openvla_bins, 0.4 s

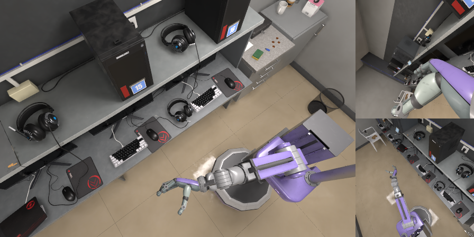R -36 319 805, -64 70 -32, -76 -53 37, 93, tips 29 -14 120, 21 94 122, 4 96 124, -13 104 120, -29 94 102. Camera 1603, 0 -38 -92

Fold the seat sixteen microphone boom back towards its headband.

128 128 128 128 128 128 220 140 126 124 128 115 128 127 118 128 128 110 130 130 119 131
